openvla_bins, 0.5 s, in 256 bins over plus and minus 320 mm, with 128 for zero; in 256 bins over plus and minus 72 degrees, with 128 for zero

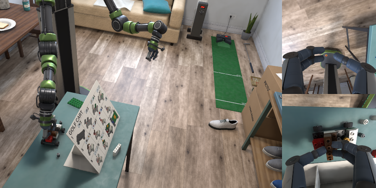R -492 212 1342, -8 68 72, 11 -72 69, 9, tips 0 -13 128, 12 13 130, -12 13 130. L 71 -239 1746, -10 76 64, -52 51 -68, 20, tips 0 19 129, 12 -18 131, -12 -18 131. Base. Camera 1142, 10 -76 -64

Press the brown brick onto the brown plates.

128 130 130 128 128 128 0 128 128 128 128 128 128 128 128 128 128 128 128 128 128 128 42 128 128 128 128 128 128 128 128 128 128 128 128
